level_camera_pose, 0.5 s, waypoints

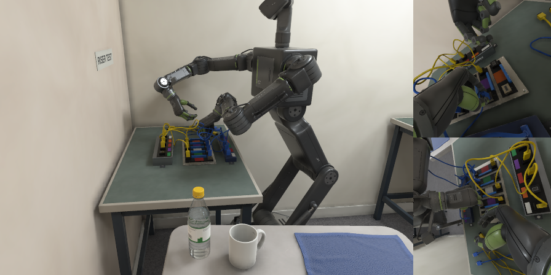R -67 390 1420, 85 40 34, -5 71 -70, 28, tips 15 25 124, 23 68 125, 6 69 126, -10 40 66, -21 39 60. L -9 501 1333, -2 100 3, 98 2 18, 5, tips 13 -30 125, 16 -55 126, 7 -46 63, -10 -43 56, -22 -41 51. Base. Camera 553, 0 35 94, 100 1 0
R483598605585540534495571430028t500500500i500500500m500500500r500500500l500500500 L498625583498600503598502518005t500500500i500500500m500500500r500500500l500500500 B500500500

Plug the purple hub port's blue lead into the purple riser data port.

R483597605585540534495571430028t500499500m500501500 L498625583498600502598501518000t506461483i507537479m500501500
